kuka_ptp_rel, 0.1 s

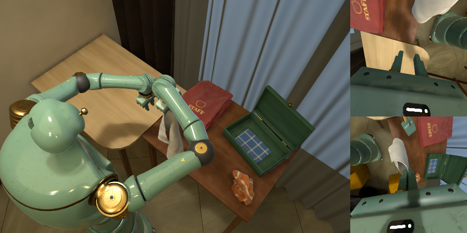R joints 97 25 -88 97 118 -108 17, 480 -81 578, 24 1 -97, 97 0 24, 2. L joints 66 19 -73 78 96 -109 0, 509 95 399, 10 0 -100, -100 0 -10, 29. Torso joints 622. Base. Camera -58 -533 1615, 42 34 -84, 65 -76 2

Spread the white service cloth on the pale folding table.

R: PTP_REL {A1 0.07, A2 -0.06, A3 -0.04, A4 0.08, A5 0.04, A6 -0.02, A7 0.15}
R: GRIP(0.0)
L: PTP_REL {A1 -0.02, A2 0.15, A3 0.00, A4 0.23, A5 0.02, A6 -0.01, A7 0.08}
SET_base({forward -6.7, left 13.7, turn_left -0.15})
